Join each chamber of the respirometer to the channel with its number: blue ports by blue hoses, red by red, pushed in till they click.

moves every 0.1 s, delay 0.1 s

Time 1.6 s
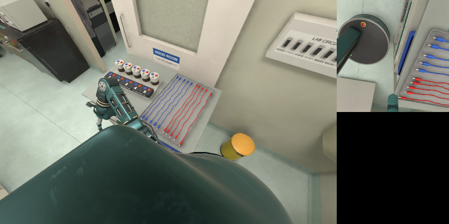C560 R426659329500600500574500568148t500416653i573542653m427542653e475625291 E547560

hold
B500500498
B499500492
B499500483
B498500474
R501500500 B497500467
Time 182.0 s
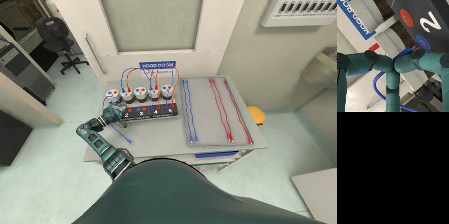C554 R429655372520541589411545500004t500491638i510506633m491505638e453628280 E492554

R500505500
R500505500t500506496i501501501m507496495
R500506500t500507495i501500501m509495494
R501508500499500500500t500508495i501500500m510494493
R501510500497500500500t500509494i499499499m511494492
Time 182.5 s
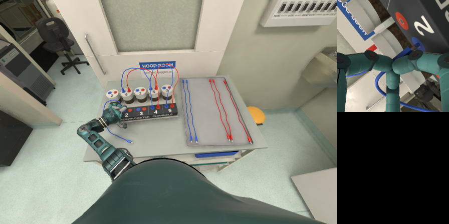C554 R429656372520541589411545500003t500491638i508504633m491505638e453628281 E492554

R501512500492500501500t500510493i498499498m512493491
R501514500487500502500t500511493i497498498m513492490
R501516500484500502500t500511492m514492489
R501519500484500502500
R500521499484499502500
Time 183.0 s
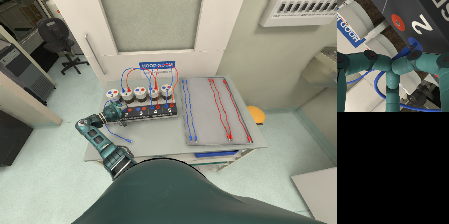C554 R429656373518557580409540492002t500490638i507504632m491505638e452627284 E492554

R500523499485499502500
R501522499488500501500
R502523498491500500500
R501518499
R500509499
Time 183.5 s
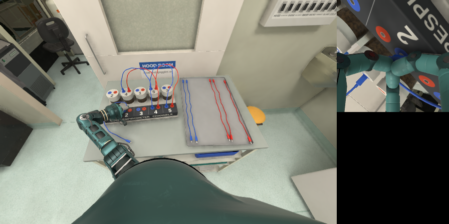C554 R429661371515569571408535486000t500492637i507504632m493504637e453626284 E492554

Rt500510493m511494491
hold
R500509498i497498498
Rt500510493
R499501501500500500500
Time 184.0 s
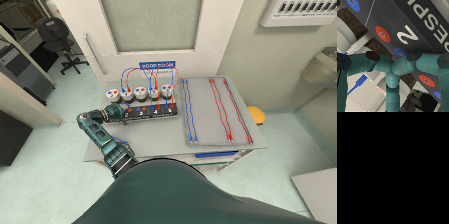C554 R429662371515570570407535485000t500493637i507504632m493504637e453626285 E492554

hold
Rt500510493m511494491
Rt500509493m510494491
hold
Rt500508494i497498498m509495492
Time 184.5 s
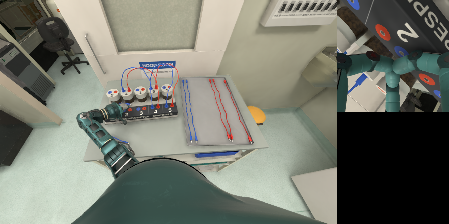C554 R429661372515570570407534485000t500493637i508505632m494504637e454626285 E492554

Rt500504497i502501502m503498497
Rt500502498i503502503m501499498
hold
Ri503502502
R500501500
R500494500
R500487499t500502498
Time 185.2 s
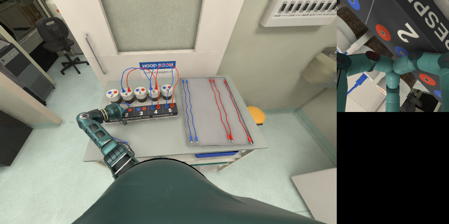C554 R429661371515570570407535485000t500493637i509505633m493504636e454626285 E492554

R500483500
R501484500
R501490500
hold
Rt500499500i500500502m500500501
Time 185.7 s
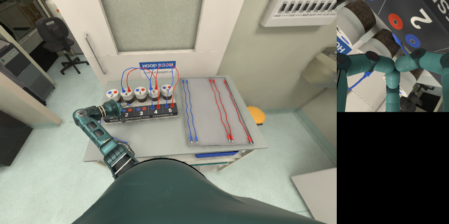C554 R429654371515570570407535485002t500493636i511506635m493504636e454626285 E492554

Ri498499502m501500500
R500500499499499499500t500492500i500500501m493504500
R500500495497497498500t500487500i505503501m489506500
R500500491494494496500t500487500i507504500m488507500
R500500486490491494500t500492500m493504500
R500500484488488493500
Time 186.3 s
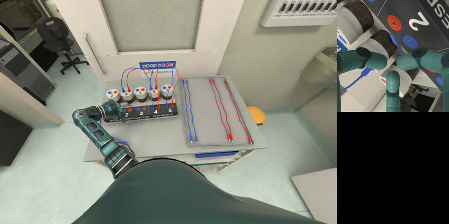C554 R429654368514574566410537477022t500479637i515509637m483510636e455628283 E492554

R500500483488487493500t500500499
R500501482488487493500t500501500
R500500483488488493500
R501500483488487493500m501500500
R500500483488487493500t500501500
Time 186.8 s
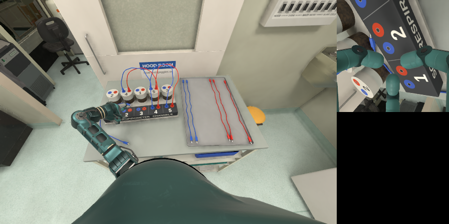C554 R429655360510584553422540451025t500479636i517510636m481511636e458631280 E492554

R500501483488487493500
R500500484488487493500
R500501484488486493500
R500502484489486493500
R500502483489486493500
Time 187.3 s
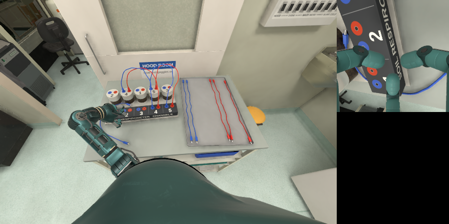C554 R429655349511594533446534423024t500480636i517510636m482510636e460634277 E492554

R500502483488486493500
R500502484488486494500
R500503484489486494500
R499503485489486494500
R499504485489486494500
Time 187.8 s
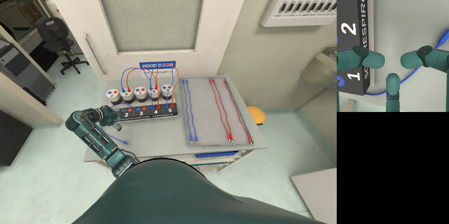C554 R429657341516597518470523407024t500480636i517510636m482510636e460635276 E492554

R499504485489486494500
R500505484489486494500
R500505485489486494500
R500506485489486494500
R499507485489486494500
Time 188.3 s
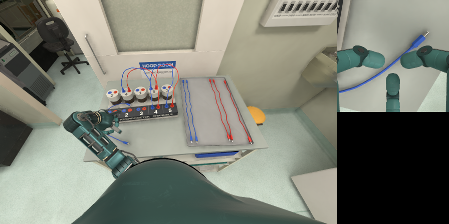C554 R429659331525597502500502400024t500480636i517510636m482510636e460635276 E492554

R499507486489486494500
R500507487489486494500
R500506489491489496500
R500504492494492497500
R500502496
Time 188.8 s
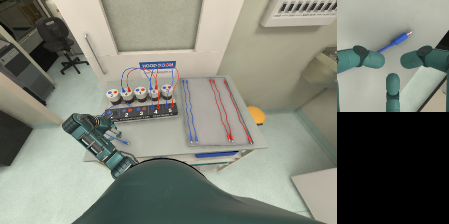C554 R429663324535593492522484404024t500480636i517510636m482510636e460635275 E492554

R500500498499499500500
hold
hold
R505511501500503500500
R511523501500505500500
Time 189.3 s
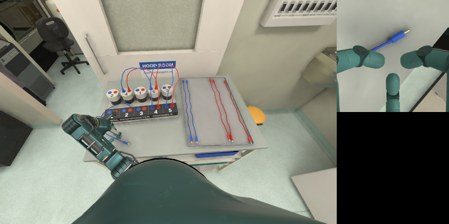C554 R429663323536593491525481405024t500480636i517510636m482510636e460635275 E492554

R513529500500506500500
R512529500501506500500
R508524500501504500500
R504518500
R500510501
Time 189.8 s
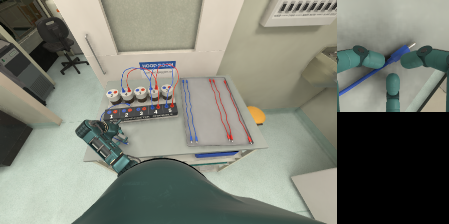C554 R434677323536593488516482403024t500480636i517510636m482510636e466639272 E492554

R500504500
Ri500500501
hold
Rt500503500i498499501m502499500
R500504500t500505500i496498501m504498500
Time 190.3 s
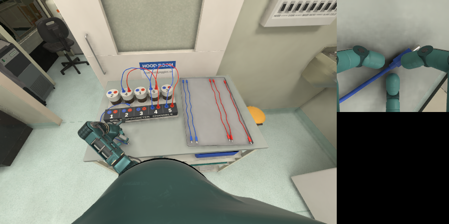C554 R434679323535593488516482403024t500480636i518510636m482510636e466639272 E492554

R500505500
R500507500t500504500m504498500
R499508501t500504500m504498500
R499509501t500504500m504498500
R499510501t500504500i501501502m504498500
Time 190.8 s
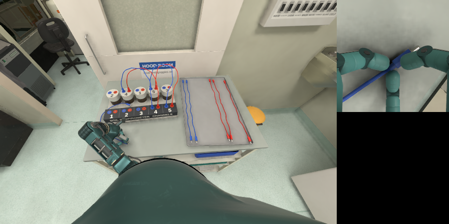C554 R434679324536593489516482403015t500487636i517510634m488507636e465639273 E492554

Rt500504500m504498500
Rt500504500i502501502m499500500
Rt500499500m500500501
Rt500502498i497498500m504498498
R500508500
R500508500
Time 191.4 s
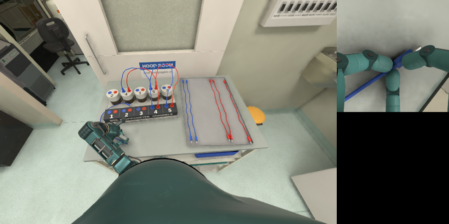C554 R434679324535593489516482403012t500490636i519511633m490506635e465639273 E492554

hold
hold
R500504500
R500499500
R500494500
R501488500
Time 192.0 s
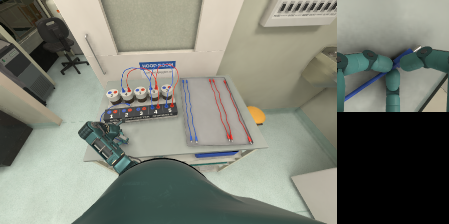C554 R434679323535593488516482403010t500490636i516509633m490506636e466639272 E492554

R501483500
R500481500t500503498
R500480500
R500482500
R500489500i499500500
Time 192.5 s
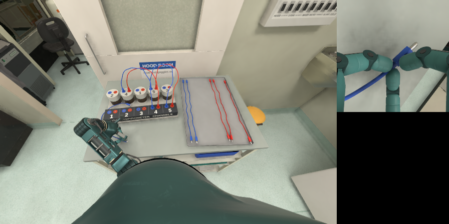C554 R434671323535593489516482403010t500490636i516509634m490506636e464638274 E492554

hold
hold
hold
R498493504503503500500
R497484508507506500500
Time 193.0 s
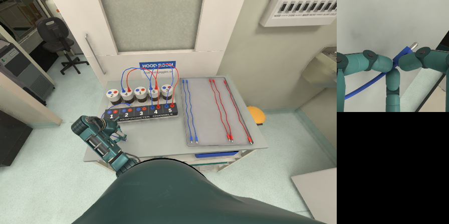C554 R435668323535593489515482403009t500490636i515509634m490506636e464637274 E492554

R495476512511509501500
R495471514514512501500
R494468515515512501500
R494468515515512500500
R494469515515512500500
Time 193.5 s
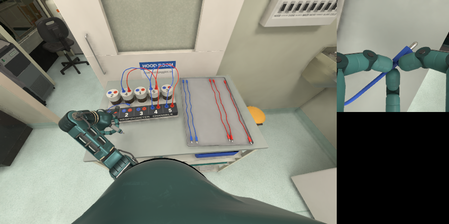C554 R432653331533594504496505400009t500490636i515509634m490506636e458634276 E492554

R494469515516512501500
R495469516516512501500m504497497
R495469515515512501500
R495468515515511501500
R495469515515511501500
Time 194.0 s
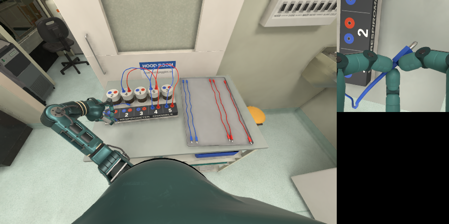C554 R429634340535590525472535411009t500490636i515509634m490506636e449625279 E492554

R496469515516512502500
R497468515516511502500
R499468514516511501500
R500469513515512501500
R502468513515511501500
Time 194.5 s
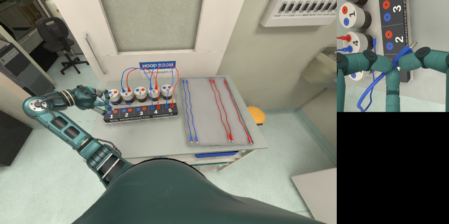C554 R428618348539582541455556430009t500490636i515509634m490506636e443619282 E492554

R503467513516511501500
R504468512516511502500
R505468512516511502500
R507467512516511501500
R507467512516511501500
